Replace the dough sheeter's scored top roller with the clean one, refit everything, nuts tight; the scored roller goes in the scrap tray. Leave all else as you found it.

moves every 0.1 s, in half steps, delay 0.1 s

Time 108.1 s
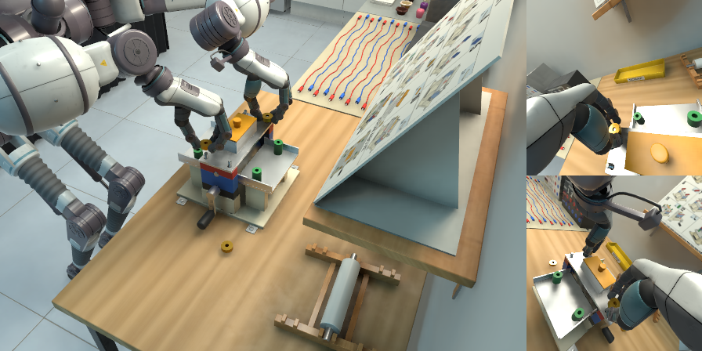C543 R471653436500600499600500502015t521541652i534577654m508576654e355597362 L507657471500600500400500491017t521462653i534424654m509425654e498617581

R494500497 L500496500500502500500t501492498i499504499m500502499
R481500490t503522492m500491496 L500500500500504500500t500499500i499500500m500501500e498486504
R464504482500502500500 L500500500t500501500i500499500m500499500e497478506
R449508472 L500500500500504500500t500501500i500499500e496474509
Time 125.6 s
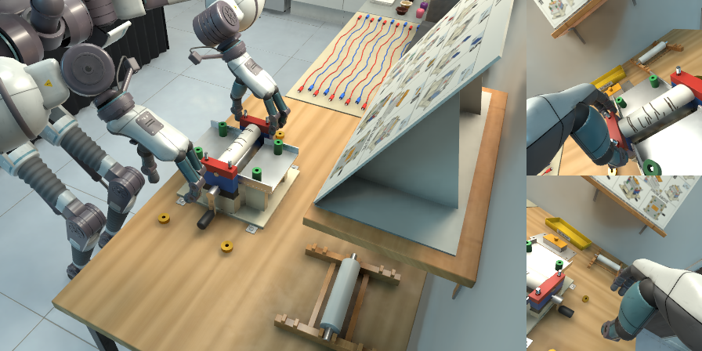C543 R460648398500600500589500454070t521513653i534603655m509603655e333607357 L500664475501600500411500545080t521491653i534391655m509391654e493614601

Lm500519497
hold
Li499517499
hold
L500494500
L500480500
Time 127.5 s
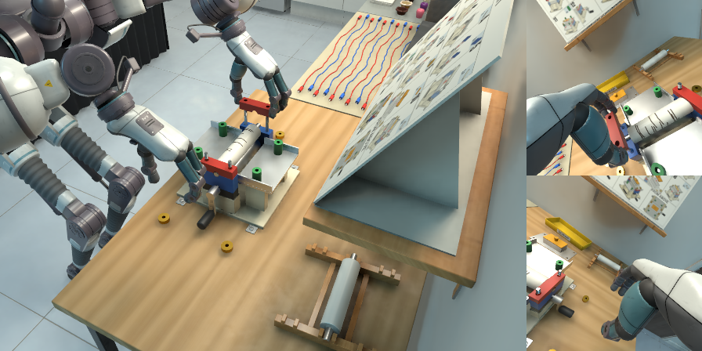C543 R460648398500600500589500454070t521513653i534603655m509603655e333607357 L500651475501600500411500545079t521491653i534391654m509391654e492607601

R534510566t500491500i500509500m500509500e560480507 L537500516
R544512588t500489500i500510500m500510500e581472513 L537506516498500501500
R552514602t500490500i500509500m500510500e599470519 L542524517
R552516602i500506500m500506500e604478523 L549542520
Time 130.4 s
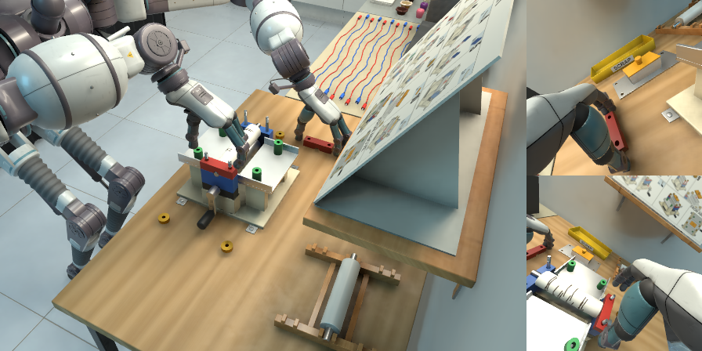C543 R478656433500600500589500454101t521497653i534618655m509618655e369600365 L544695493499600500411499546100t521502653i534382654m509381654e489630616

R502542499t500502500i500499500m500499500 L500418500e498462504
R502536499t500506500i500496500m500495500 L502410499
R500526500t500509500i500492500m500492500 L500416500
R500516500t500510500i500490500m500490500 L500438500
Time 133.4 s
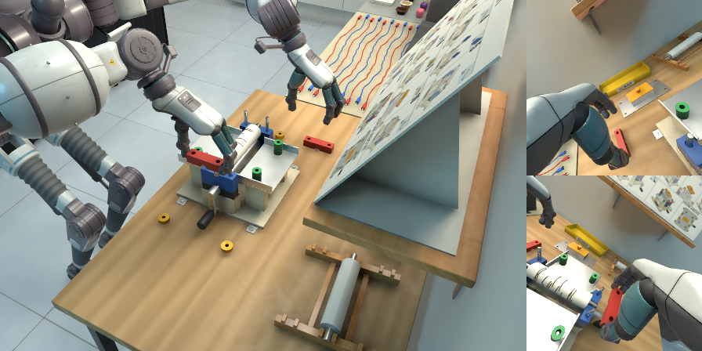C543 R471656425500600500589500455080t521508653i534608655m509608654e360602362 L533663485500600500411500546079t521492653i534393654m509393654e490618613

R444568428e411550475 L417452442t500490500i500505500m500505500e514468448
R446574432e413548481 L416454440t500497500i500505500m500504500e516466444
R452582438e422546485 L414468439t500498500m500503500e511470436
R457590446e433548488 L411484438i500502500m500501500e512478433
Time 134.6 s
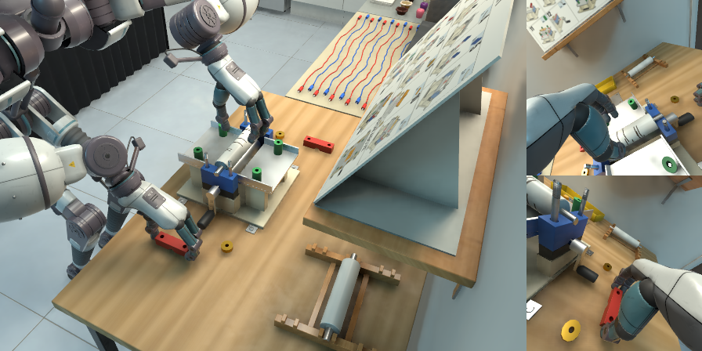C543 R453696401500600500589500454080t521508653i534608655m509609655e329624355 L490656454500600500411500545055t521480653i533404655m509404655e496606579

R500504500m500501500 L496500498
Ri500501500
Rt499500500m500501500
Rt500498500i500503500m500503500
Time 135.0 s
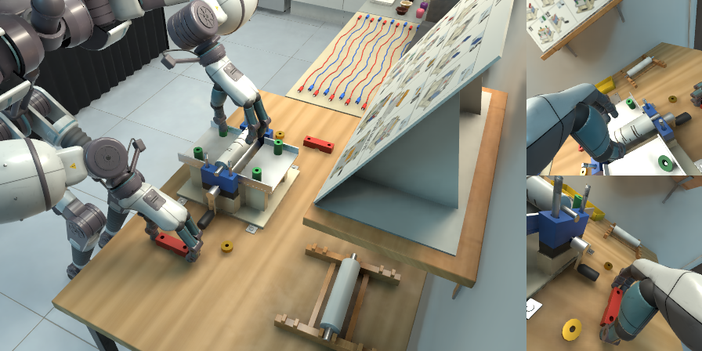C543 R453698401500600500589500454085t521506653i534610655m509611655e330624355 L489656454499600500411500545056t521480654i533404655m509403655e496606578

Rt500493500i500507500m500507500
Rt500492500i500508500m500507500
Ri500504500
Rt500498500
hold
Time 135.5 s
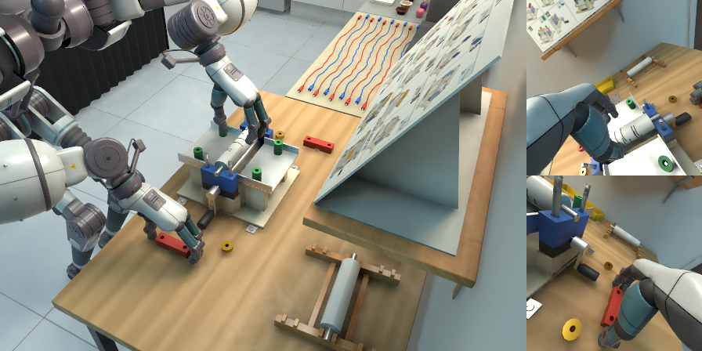C543 R453698401500600500589500454100t521497653i534618655m509618655e330624355 L489656454499600499411500545056t521480654i533404655m509403655e496606578

R500490500 L500508500
R500474500 L500522500502500499500
R511462496t501503500i500497500m500497500 L500536500
R531460489t501506500i500493500m500493500e522478501 L502546499e502516496
R560468479501500502500t500509500i500491500m500490500e545474502 L502546499t500495500i500504500m500504500
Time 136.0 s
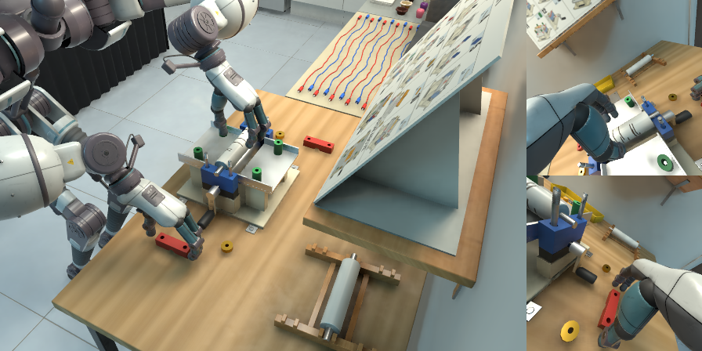C543 R453694401500600500589500454099t521498653i534617655m509618655e329623355 L489660454500600500411500545056t521480654i533404655m509403655e497608577

R584478470t500510500i500490500m500489500e568480505 L503536501t500492500i500508500m500507500
R601486462500498500500t500511500i500490500m500490500e575488505 L502524499t500489500i500510500m500510500
R604490460t500510500i500489500m500490500e579488509 L500514500t500489500i500511500m500510500
R604490460499498498500t500509500i500495500m501495500 L500506500t500496500i500506500m500505500
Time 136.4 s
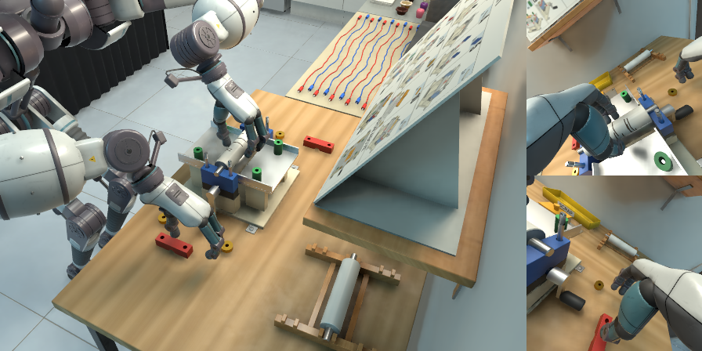C543 R469689395499600501589501455074t522510653i534604655m509604655e341619356 L489667454500600500411500545041t521473654i533411655m509410655e497611577

R605486462499498498500t500503500i500496500m501495500 L500498500t501496499i500504499m500502499
R605492462t500502500e582496517 Lt502483495i499509497m500507497
R606492459499498498500t500501500e581496520 Lt503471491i499514496m499513495
R606488459t500513498i499493499m499494498e581492524 Lt503468489i498517495m499515494
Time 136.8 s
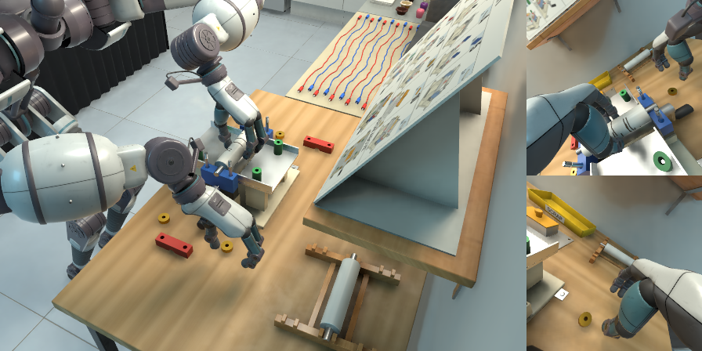C543 R490687387499600501590501456060t522517653i534598655m509597655e358617359 L489668454500600500411500545035t521470653i534415655m509414654e497612577

R604490460499498498500t500502500i500499500m499500500e582498526 Lt503468490i498518495m499516495
R607488461m500502500e585502531
R602498461499498498500e585508534
R609484460e586500540 Lm499516494
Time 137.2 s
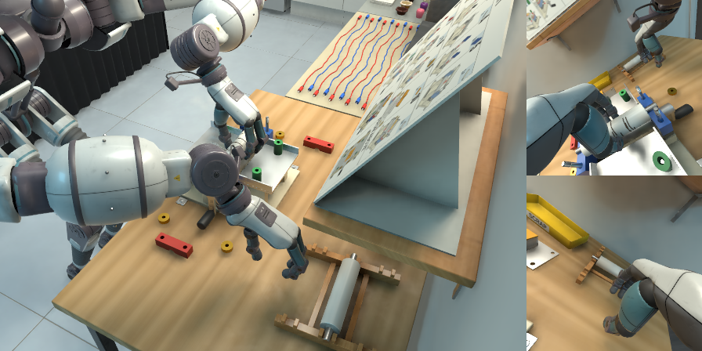C543 R509685380499600501590501457051t522523653i534595654m509595654e375617364 L489668453500600500411500545033t521468653i534415655m509415654e497612577

R604494460499498498500t500499500e589510545
R599492463e588516548
R587494466e578516547
R566496473e558510540
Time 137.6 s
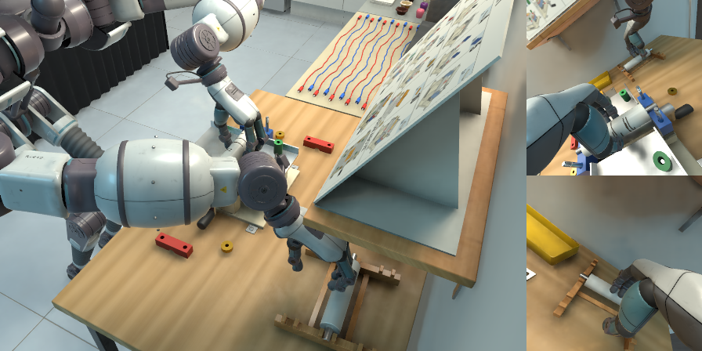C543 R532683371499600502591502459056t521520653i534596655m509597654e394618374 L489668454500600500411500545033t521468653i534415655m509415654e497612577

R543498482496498498500
R526496489
R513502495
R507500496
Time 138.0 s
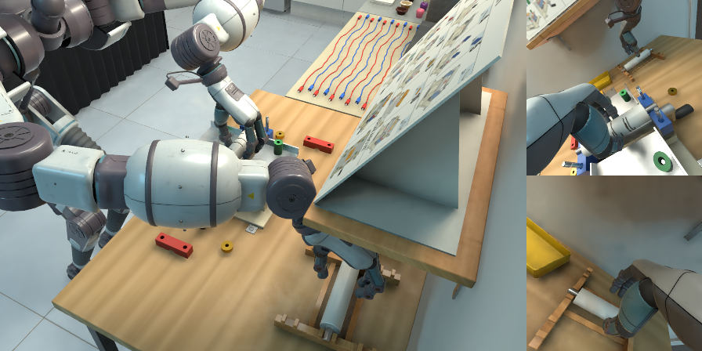C543 R542682368499600501591501460056t521520653i534596655m509597654e404620380 L489668454500600500411500545033t521468653i534415655m509415654e497612577

hold
hold
hold
hold
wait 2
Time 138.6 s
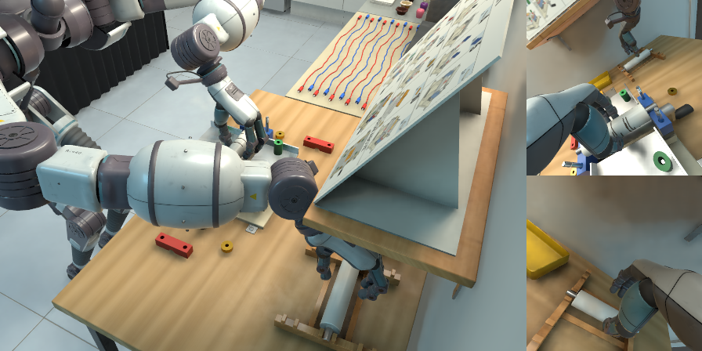C543 R544682367500600500591500460056t521520653i534596655m509597654e404620381 L489668454500600500411500545033t521469653i534415655m509415654e497612577

hold
hold
L498496501
hold
R500500500
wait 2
R499514503 L500486500
R498528504500498500500 L500472500
R496544505 L500460500
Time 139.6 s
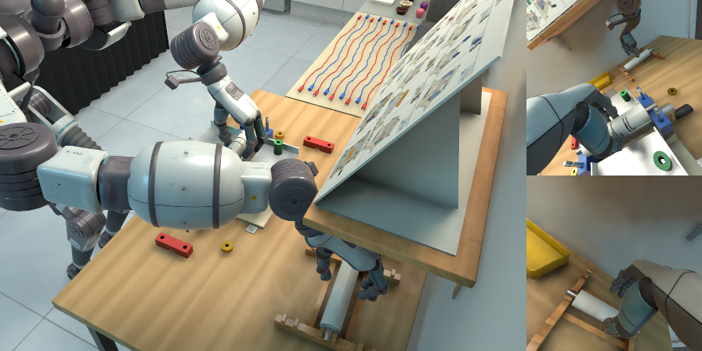C543 R544684367500600500591500460057t521520653i534596655m509597654e404621381 L489667454500600500411500545033t521469653i534415655m509415654e497611577

R497544502t500502500i500498500m500499500 L499456498
R498540501t500506500i500494500m500495500 L499462498
R500528500t500509500i500491500m500492500e503508501 L500474500
R500514500t500511500i500490500m500490500 L501486502
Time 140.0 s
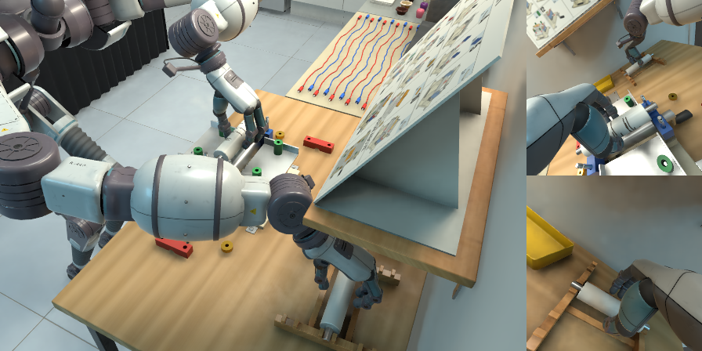C543 R543692368500600500592500460049t521523653i534592655m509594654e404625380 L489660453500600500411500545033t521469653i534415655m509415654e497608577

R500508500t500510500i500495500m500489500 L501490502
Rt500499500i500499500m500501500 L500492500e498490501
Rt501509497i499494498m500498498
Rt502522494i498488497m499492497
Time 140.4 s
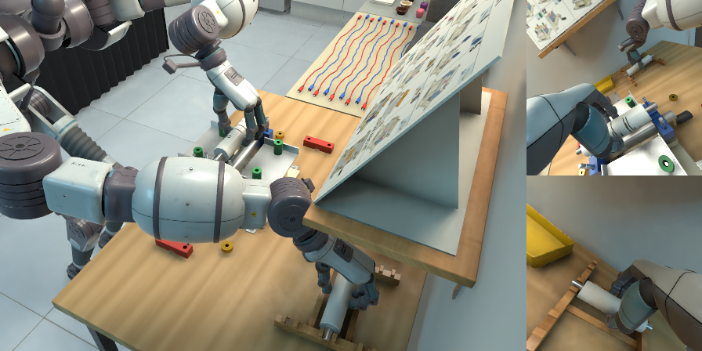C543 R543694368500600500592500460038t521529654i534586655m509588654e405626380 L489658454500600500411500545033t521469653i534415655m509415654e496607578

Rt503530491i498485496m499487496
Rm499488496
Rt503530491i498483496m499486496
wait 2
Rm500486495
L502488499
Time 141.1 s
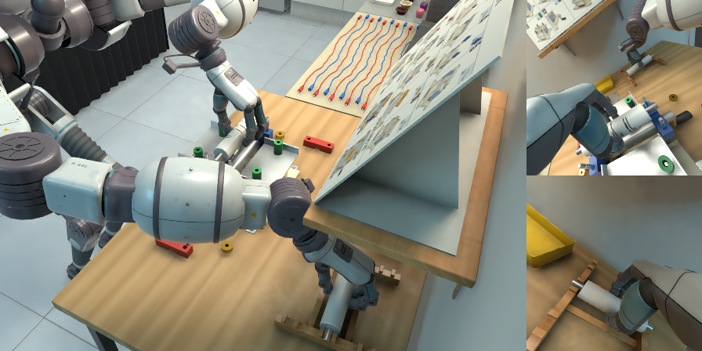C543 R543694368500600500592500460033t521532653i533585655m508585654e404626380 L489659454500600500411500545033t521469653i534415655m509415654e496607577

L506472499499500498500
L517454497497500495500
L526444497496500493500
R498492501 L538450494496502493500e495480512
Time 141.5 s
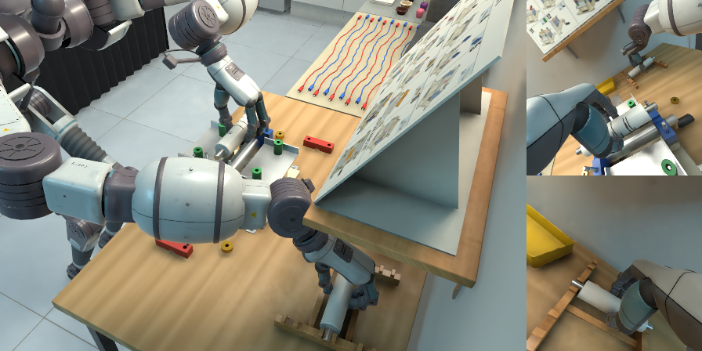C543 R543694368500600500592500460033t521531653i533585655m509585654e404626380 L491654453501600499411501545033t521469653i534415655m509415654e496605578

R498476501 L549470492497502495500e496486509
R493454511 L554492494497502495500
R480434533 L554502494496502493500
R464430558 L560512493495502491500
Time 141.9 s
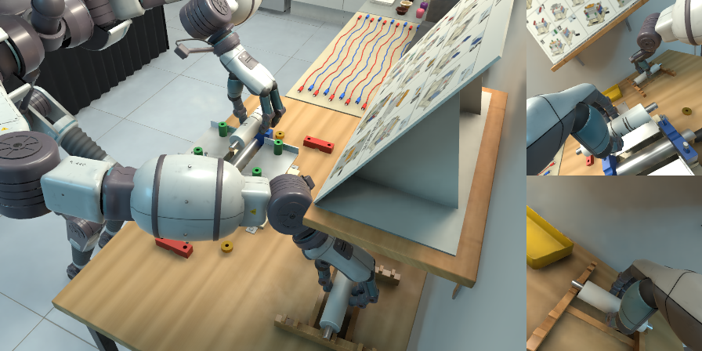C543 R543692368500600500592500460033t521531653i533585655m509585654e404624380 L499648452505600498411505546033t521469653i534415655m509415654e495603579

R452438577500502500500e455452475 L579522489494502490500e507524508
R445448585e456456477 L594534487494502490500e505530509
R443454589e460460479 L605538485493502488500e504534507
R444456590501502502500e466466485 L605540485492502486500e506538506
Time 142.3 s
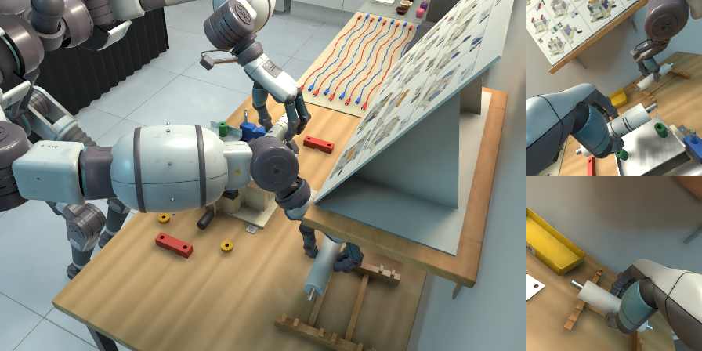C543 R534679382500600499591499459033t521531653i533585655m509585654e395615375 L516653449511599494413512547033t521469653i534415655m509415654e496608581

R443454589e472466488 L605540485492504486500e505536504
R443452589e473468490 L604538484492504486500e504534500
R443454589501502502500e478466494 L604538484490502487500e505536493
R443454589e483464498 L604538484490502487500e505538488
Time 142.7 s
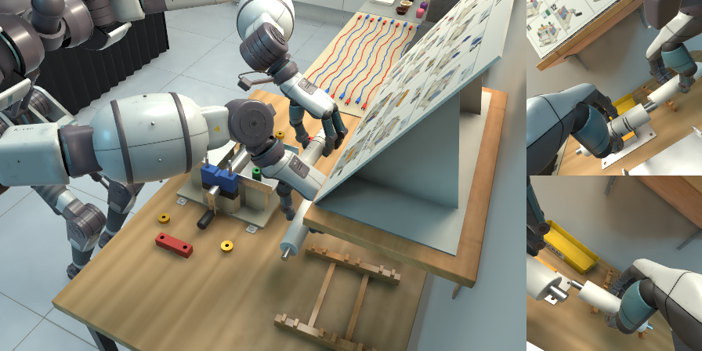C543 R523670400501600499591499458033t521531653i533585655m509585654e389609372 L538661446519598489415522549033t521469653i534415655m509415654e497615580

R444454590501502502500e488464503 L606540483492504486500e504538486
R444452590e490466503 L606540483492504486500e504538479
R443454589501502502500e494466506 L604538484492502486500e504538475
R443454589e498466508 L598534485490502487500e503534470
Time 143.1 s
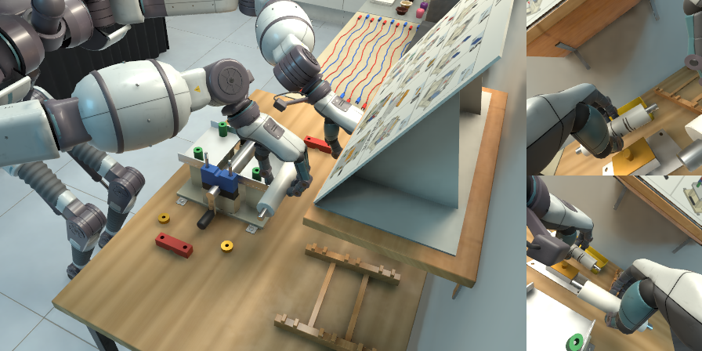C543 R512662417501600499590499457033t521531653i533585655m509585654e385602372 L560670442526595484418531549033t521469653i534416655m509415654e498623577

R442456591501502502500e502466511 L587530486493502488500e502532471
R442460591501502502500e506466515 L568522490494502490500e500526477
R441468594501502502500e510468517 L544514493495502491500e501518481
R443482589e515474517 L525504495
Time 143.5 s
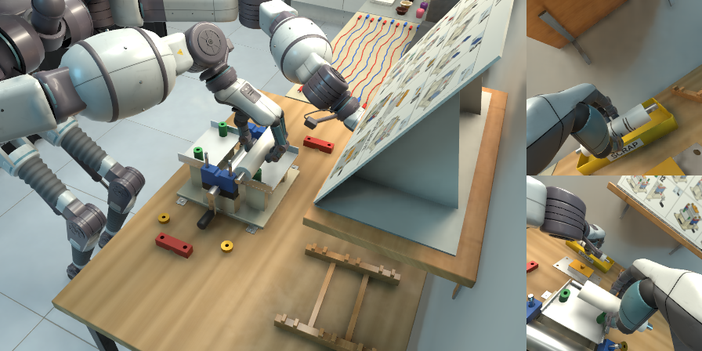C543 R502655433501600500590499456033t521531653i533585655m509585654e385595374 L578677439532593481421537549033t521469653i534416655m509415654e499629571

R450498578501502502500e516480516 L511500496
R462508559e517490513 L503496498
R476510539e515498510
R487506521e507498505
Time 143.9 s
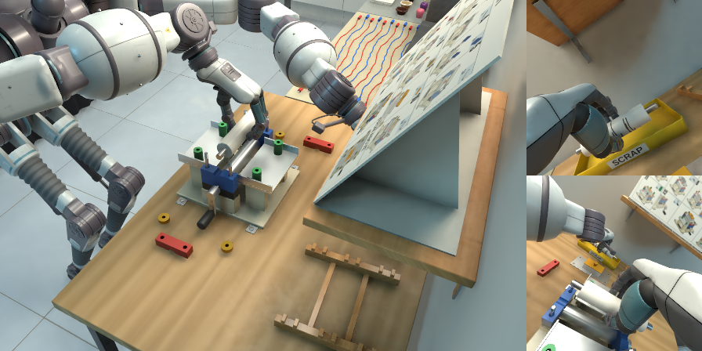C543 R491653449501600500589499454033t521531653i533585655m509585654e388592377 L583679438534592479422540549033t521469653i534416655m509415654e499630569

R493504511
R494500506501500502500
hold
hold
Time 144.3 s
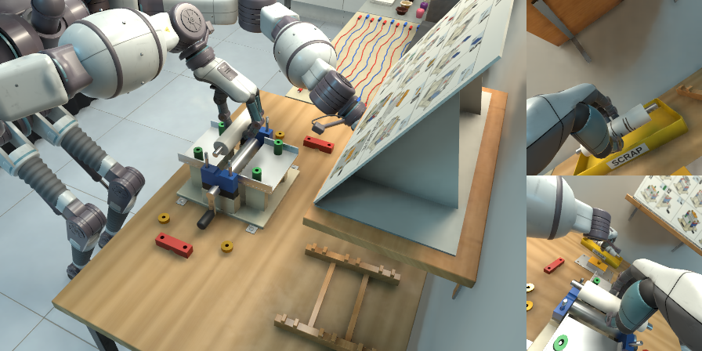C543 R489655454500600500589500454033t521531653i533585655m509585654e389592377 L583679438534591479423540549033t521469653i534416655m509415654e499630569

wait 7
R498494501
Rt502531490
hold
hold
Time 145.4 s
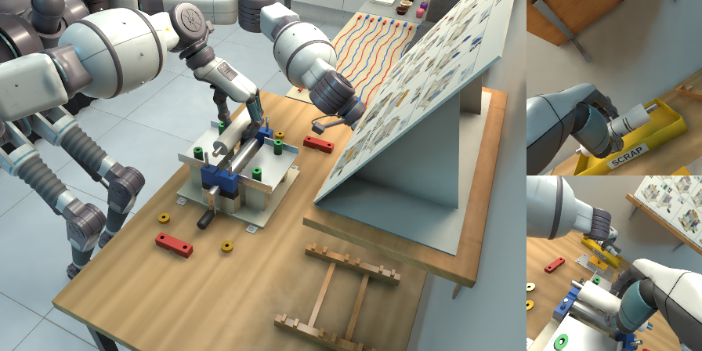C543 R489655454500600501589501454033t521531653i533585655m509585654e389592377 L583679438534591479423540549033t521469653i534416655m509415654e499630569

R498510501 L508502498501500502500
R498526501 L518508494503500505500
R497542499499502498500 L532518488506500510500
R499546498e509520499 L539524484508500514500
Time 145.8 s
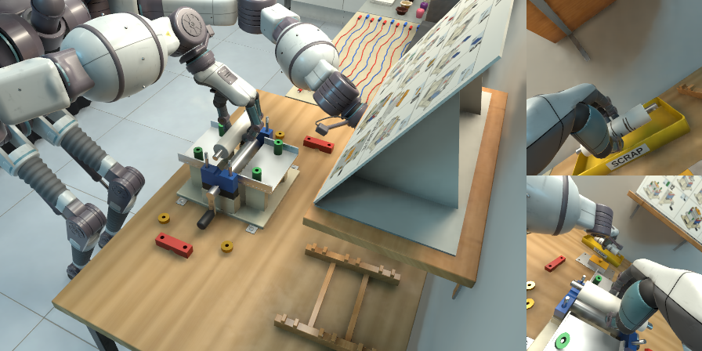C543 R489657454500600500589501454033t521531653i533585655m509585654e390593377 L585680438533592480422539549033t521469653i534416655m509415654e499630567

R497538499e508514502 L539530484509498516500
R498524501e504510500 L531534489509498516500
R498510501e503506501 L518532494508500514500
R498504501e504504502 L506528499507500512500
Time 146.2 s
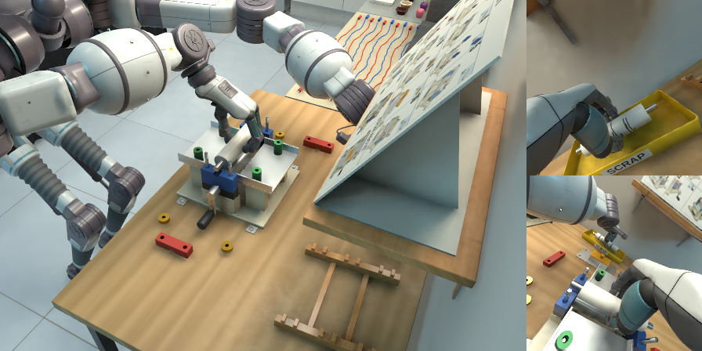C543 R489666454500600500589500454033t521531653i533585655m509585654e391597377 L592687435522596486418527551033t521469653i534416655m509415654e498631554

R498500501e501500502 L500522500505500509500
L500514500503500505500t502475493i498513496m500511496
L499508498t501491498i499505499m500504499
L500502500503500501500t500501500i500499500m500499500
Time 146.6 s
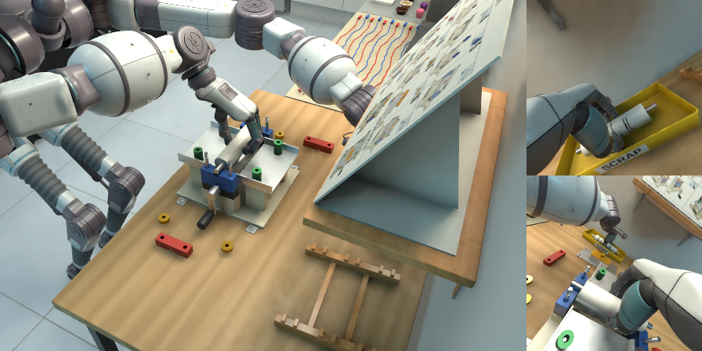C543 R489667454500600500589500454033t521531653i533585655m509585654e391597377 L593693435515598489416519552033t521469653i533415655m509415654e497634548

hold
Lt500501500i500499500m500498500
Lm500497500
Lt500503499i500497500m500495500
Lt500505499i500496500m500493500
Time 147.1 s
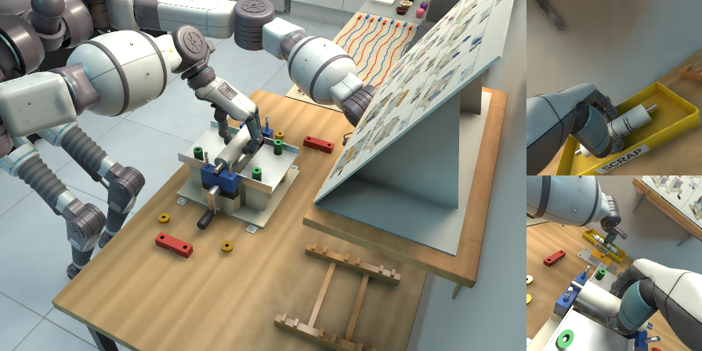C543 R488667454501600500589500454033t521531653i533585655m509585654e391597377 L593693435515598490417518552035t521470654i533414655m509415655e497634548

Li500497500m500492500
Lt499507500i500499500
Lt499508500i500501500m500490501
R500502500 L498494501498500497500m500489501
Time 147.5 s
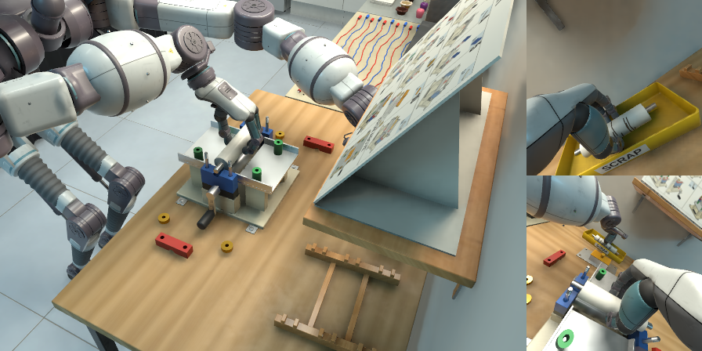C543 R488667454501600500589500454033t521531653i533585655m509585654e391597377 L593693435515598491416518552036t521470653i533410655m509416653e497634547

R500508500 L497482502496500493500t499509499m499488501
R498512501 L491462505490500487500t499510500m500488502e506478545
R498512501t503526492i499486496m499488496 L484448509487500482500t500508500m500496501
R498508501t501511498i500494499m500495499 L479444515485500479500t500501500m500505500
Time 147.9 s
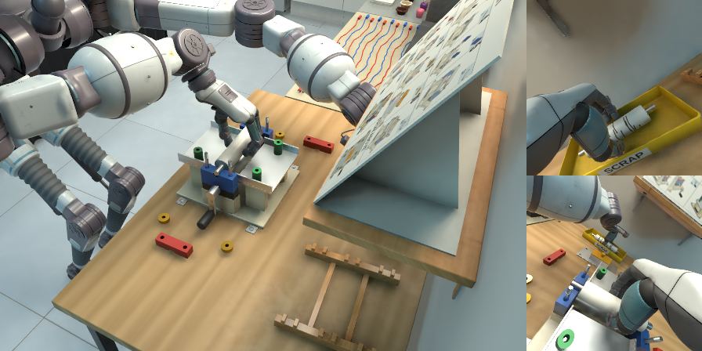C543 R489669454501600500589500454033t521531653i533585655m509585654e392598376 L592690435520597488417523551048t520477653i533411655m508405655e497632551

R498504501t500499500i499500500m501500500 L475454517486500480500t501496500m500507499
Ri499501500m500501500 L480470514491500484500t501494501
L486482508495500491500m501503500
Rt500500499i500501500m500501500 L492490502497500495500t500497500
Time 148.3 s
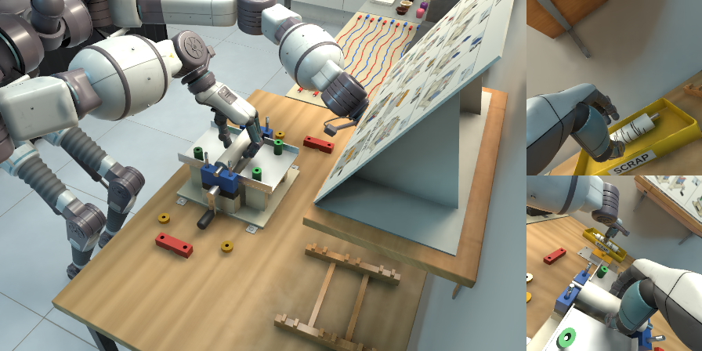C543 R488670454501600500589499454037t521529653i533586655m510587654e392599376 L588680437533592479422539548044t521476653i533411655m508410654e499630564

Rt500498500i500502500m500502500 L496496500
Rt500494500i500506500m500506500 L498498501
Rt500492501i500507500m500507500
Rt500495500i501505500m500505500
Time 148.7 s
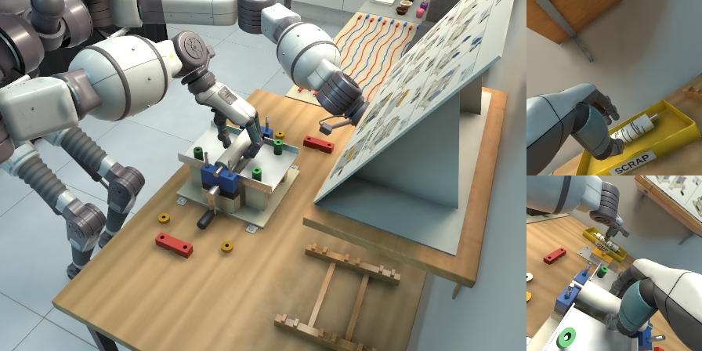C543 R488670454501600500589500454040t521528653i533588655m509589654e392599376 L587678438535591478422541548041t521473653i533411655m509412655e499630567

Rm500501500
hold
Rt501500500
hold
R502502499 L500502500
hold
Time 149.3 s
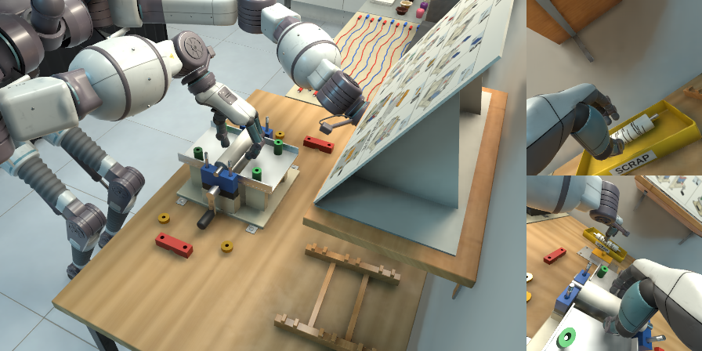C543 R488670454501600500589500454052t521522653i534594655m509594654e392599376 L587678438535591478422541548041t521473653i533411655m509412655e499630567

hold
hold
R500482500 L491498512501500502500t500501500i500499500m500498500
R497462499t500498500i500501499m500502500 L479498528503500505500t500505500i500496500m500495500e501486530
R489438485t500495500i500505499m500505500 L467496547505498509500t500508500i500492500m500492500e499476549
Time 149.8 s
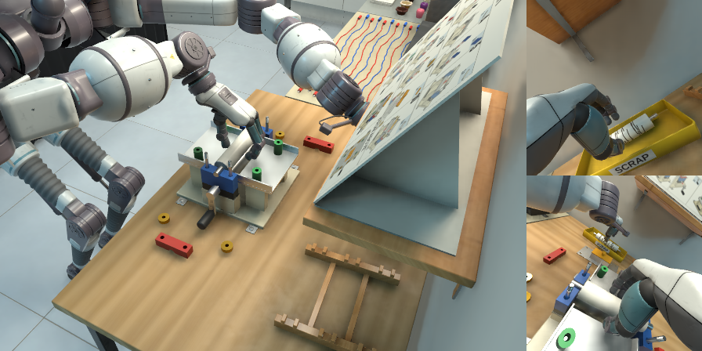C543 R488670454500600500589500454052t521522653i534594655m509594654e392599376 L587679438535591478422541548041t521473653i533411655m509411655e499630567

R476428470t500492500i500508500m500508500 L456496556504498511500t500510500i500490500m500490500
R462434446t500490500i500510500m500510500e431472473 L450498561507496512500t500511500i500490500m500490500
R454456432t500489500i500511500m500511500 L446504566509496516500t500511500i500489500m500489500
R457476435t500489500i500511500m500511500 L440510576510498517500t500511500i500489500m500489500e491484572
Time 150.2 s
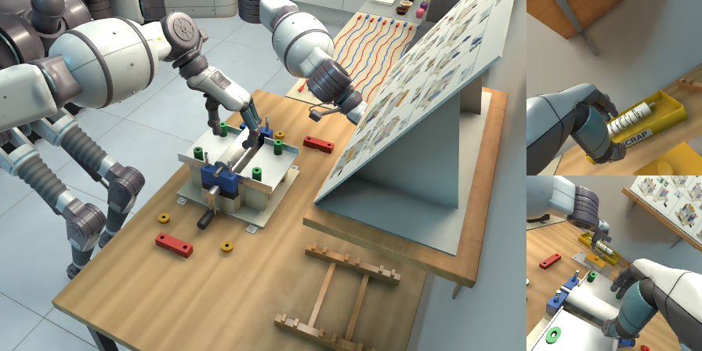C543 R484656448501600500589499454067t521514653i534602655m509602654e383593373 L579678449529594482419534548063t521484653i533400655m509400655e498627579

R462490443t500489500i500511500m500511500 L434516585511498519500t500511500i500489500m500489500e488484579
R458504439t500490500i500509500m500509500 L430516591511496519500t500511500i500490500m500489500e484484581
R448518426 L430516594512496521500t500508500i500493500e482488580
R443536413 L429514592510496522500t500505500e480490577
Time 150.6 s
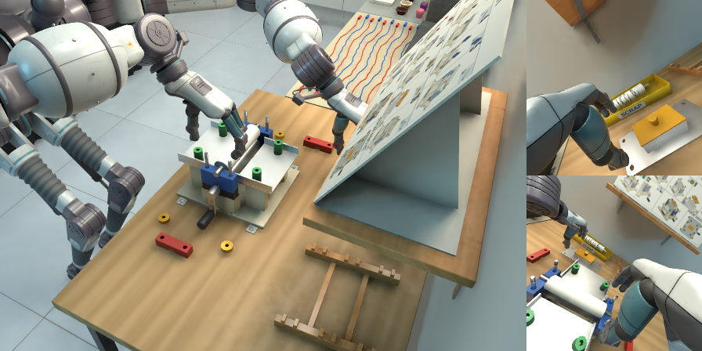C543 R476653435501600500589499454095t521500653i534616655m509616655e368595366 L566681466519598489415522548091t521498653i533385655m509385655e496624594

R443552413 L428514588512496521500e478490573
R446562418 L436514581511496519500e479492563
R449568423498500501500 L446512571509496516500e480492553
R453576428 L463512552507498512500
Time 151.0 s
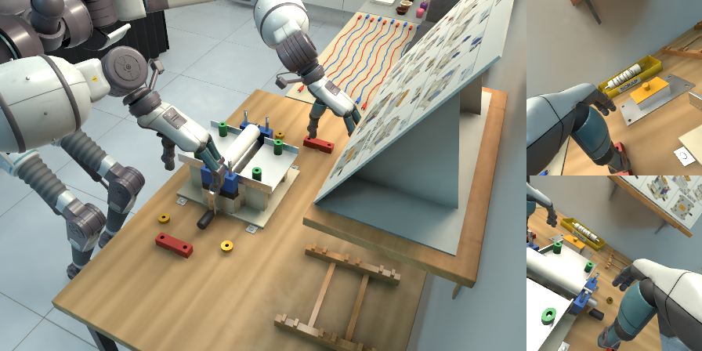C543 R464663418501600500589499454101t521497653i534618655m509618655e348604359 L551684484507600496412508546100t521503653i533382655m509382655e492622610

R457580435 L477504532505500509500
R464584447e442544492 L487506517504500507500
R474576460500498500500e453532495 L495502507
R483554475
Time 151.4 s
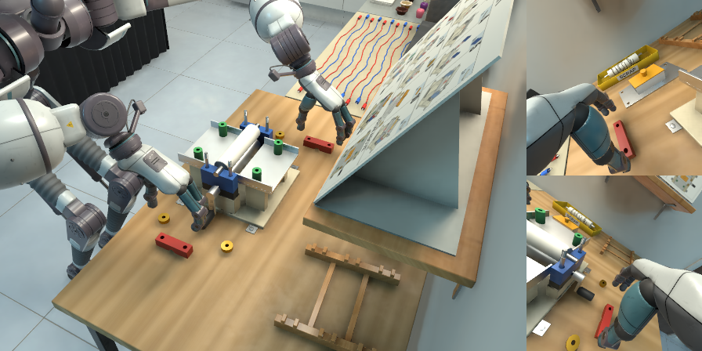C543 R455679405500600500589500454101t521497653i534618655m509618655e333615356 L545685492501600499411502545100t521503653i533382655m509382655e489622616

R489536485
R496518493 L498500501
R498510497
R500504500
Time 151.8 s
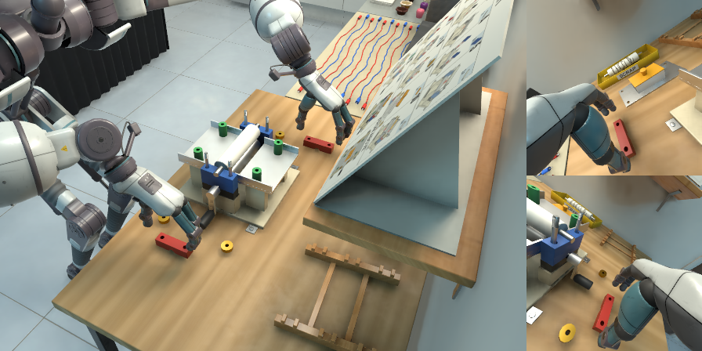C543 R453687401501600500589499455101t521497653i534618655m509618655e328618356 L545685493501600499411501545100t521503653i533382655m509382655e489622616

hold
hold
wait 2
R501512502 L500512500
R503526501 L500526500
